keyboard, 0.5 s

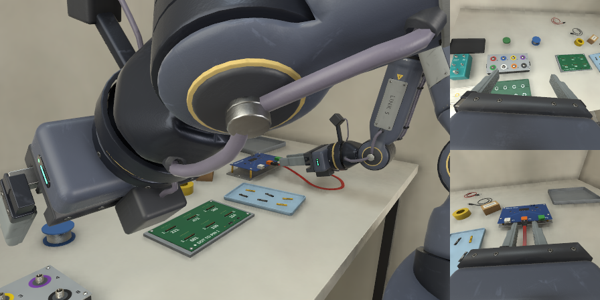R 172 283 912, -77 28 57, 59 0 80, 30. L -109 133 287, -51 63 58, 73 -3 68, 110. Base. Camera 1131, 1 27 96, 100 -3 0

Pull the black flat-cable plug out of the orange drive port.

R> a22 f14 w14 i1 j1 x3
